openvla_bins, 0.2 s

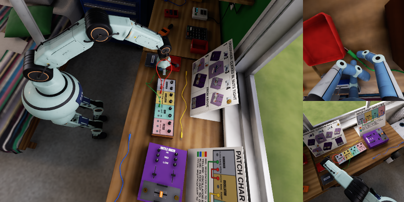R 85 -213 1060, 7 35 93, -85 52 -13, 26, tips 0 28 102, 15 9 146, -15 8 146. Base. Camera 1759, 6 -42 -90

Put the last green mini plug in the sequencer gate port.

128 128 128 128 128 128 41 128 128 128 125 126 128 130 127 128 128 128 128
